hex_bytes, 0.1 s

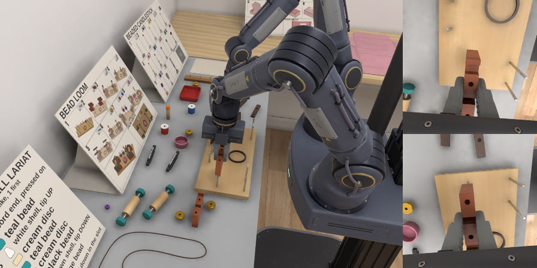R 128 702 1017, 0 100 0, 98 0 -18, 15. L 85 702 796, 0 100 0, 98 0 -18, 16. Base. Camera 813, 3 62 79, 100 -4 0

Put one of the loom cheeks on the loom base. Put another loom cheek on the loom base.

800800800800800800FFF800800800800800800FFF800800800
